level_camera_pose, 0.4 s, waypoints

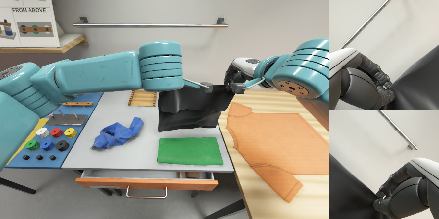R 212 242 352, 0 93 36, 1 -36 93, 0, tips 16 42 123, 20 55 125, 4 53 124. L 13 243 355, 1 94 35, -1 35 -94, 0, tips 15 -42 123, 22 -55 125, 4 -55 124. Base. Head 0 45. Camera 1292, 0 71 71, 100 0 0
R553561338500593536501464593000t500500500i500500500m500500500 L503561339501594535499535406000t500500500i500500500m500500500 B500500500 E500500

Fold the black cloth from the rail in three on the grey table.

R553561330500594533501467594000t501512496i500491497m500498499 L503561331501595532499532405000t502489496i499508497m500503499
